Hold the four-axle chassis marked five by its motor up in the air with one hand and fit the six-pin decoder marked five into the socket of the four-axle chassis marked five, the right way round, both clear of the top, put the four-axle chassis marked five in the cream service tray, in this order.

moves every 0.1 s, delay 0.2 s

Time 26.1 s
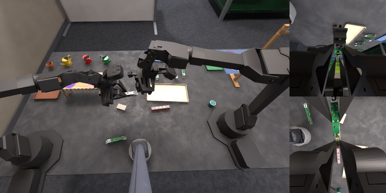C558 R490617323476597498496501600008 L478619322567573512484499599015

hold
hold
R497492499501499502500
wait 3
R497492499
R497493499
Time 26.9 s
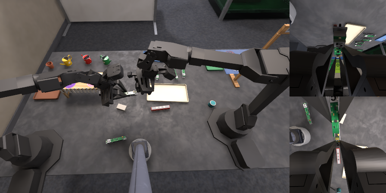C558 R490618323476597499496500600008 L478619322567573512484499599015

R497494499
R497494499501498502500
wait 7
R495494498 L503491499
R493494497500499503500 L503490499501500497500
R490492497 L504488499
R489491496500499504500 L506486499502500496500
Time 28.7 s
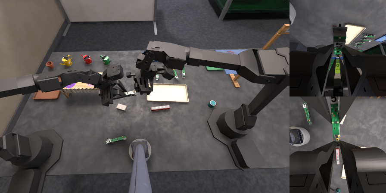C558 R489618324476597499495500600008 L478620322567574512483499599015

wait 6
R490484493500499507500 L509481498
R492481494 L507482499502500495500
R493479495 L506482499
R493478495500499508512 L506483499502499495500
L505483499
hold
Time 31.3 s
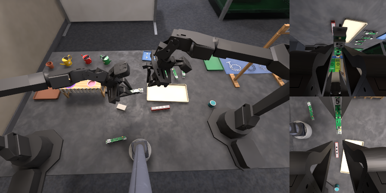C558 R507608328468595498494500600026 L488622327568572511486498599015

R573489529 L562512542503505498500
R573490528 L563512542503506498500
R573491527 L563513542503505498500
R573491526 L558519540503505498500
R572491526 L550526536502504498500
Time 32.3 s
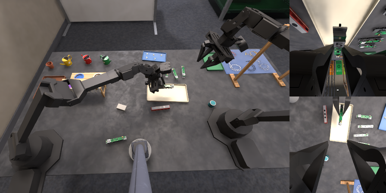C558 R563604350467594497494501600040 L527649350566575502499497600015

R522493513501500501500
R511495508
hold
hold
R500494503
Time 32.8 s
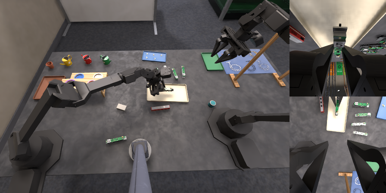C558 R576603355467594496495502600040 L527653350567574502500497600015

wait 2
L502492503
L502496503501499498500
L502500502
L503502502
L503502501501500498500
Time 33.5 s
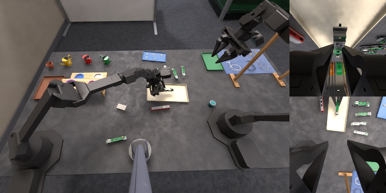C558 R576604355467594496495502600040 L527655351567574503499497600015

L503501501
L503500500
L504499501
hold
hold
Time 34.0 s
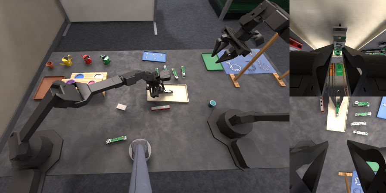C558 R576604355467594496495502600040 L528659351567574503499497600015

hold
hold
hold
L503489501501500498521
hold
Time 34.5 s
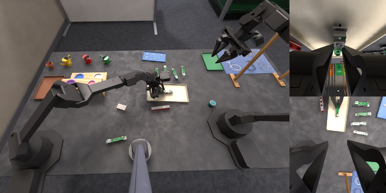C558 R576603355467594496495502600040 L528660351567574503499497600015

hold
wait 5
L503486501
L500476502502500497500
L497464504502499496500
L491450504
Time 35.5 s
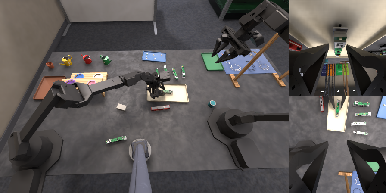C558 R576603355467594496495502600040 L528660351567574503499497600036

L486434505
L484423506
L485420506
L489422506503499495500
L493426504504499495500
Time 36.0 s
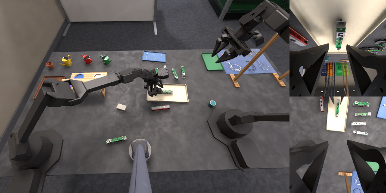C558 R576603355467594496495502600040 L523650350567574502499498600036

L497436504
L499443505
L500453505504499494500
hold
L501464505
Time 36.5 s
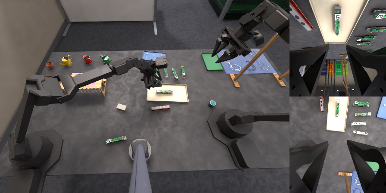C558 R576603355467594496495502600040 L520637350567575503499497600036

hold
hold
hold
hold
hold
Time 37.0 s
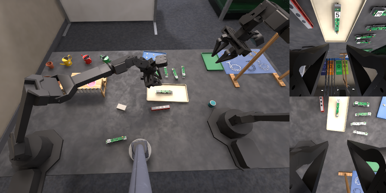C558 R576603355467594496495502600040 L520636350567574503499497600036

hold
hold
hold
hold
hold
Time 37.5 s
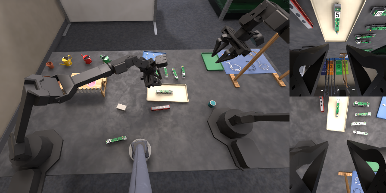C558 R576603355467594496495502600040 L520635351567574503499497600036

done
